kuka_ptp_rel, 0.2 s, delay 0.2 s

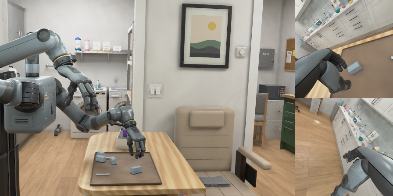R joints 93 145 -69 121 -81 81 -147, 349 -453 1260, 0 1 -100, 83 -56 0, 96, tips 17 -13 122, 29 106 123, 6 107 125, -18 107 121. L joints 31 28 -39 111 41 -73 5, 545 -6 946, 3 -3 -100, -60 80 -4, 34, tips 16 -21 123, 26 -72 125, 6 -72 124, -13 -41 66. Torso joints 696. Base. Camera 520 -1507 1424, 5 99 -13, 100 -5 3

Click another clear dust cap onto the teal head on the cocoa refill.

R: PTP_REL {A1 0.00, A2 0.02, A3 -0.05, A4 -0.03, A5 0.00, A6 -0.04, A7 -0.04}
L: PTP_REL {A1 0.33, A2 -1.06, A3 -0.89, A4 -1.69, A5 -0.42, A6 1.01, A7 -0.40}
L: GRIP(34.3)
